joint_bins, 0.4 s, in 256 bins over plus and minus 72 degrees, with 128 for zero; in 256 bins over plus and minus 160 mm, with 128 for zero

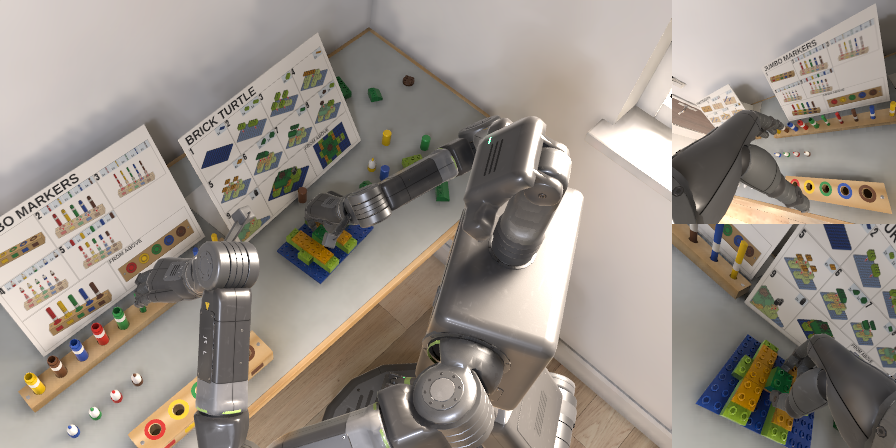R joints 8 45 -45 126 1 -86 75, 345 -226 50, 0 0 -100, 94 -35 0, 15, tips 15 25 124, 15 66 125, 6 45 63, -10 42 56, -22 42 51. L joints 66 33 -48 116 45 -107 57, 470 136 336, 0 0 -100, -100 0 0, 96, tips 15 12 123, 21 -106 124, 4 -106 125, -13 -107 122, -28 -104 102. Torso joints 371. Base. Camera 92 596 1455, 14 -51 -85, -95 -32 4

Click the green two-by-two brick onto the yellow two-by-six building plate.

120 128 124 137 118 120 138 1 128 128 128 128 128 128 128 128 128 128 128 128 128 128 128 128 128 128 128 128 128 128 255 128 128 128 128 128 128 128 128 128 128 128 128 128 128 128 128 128 128 128
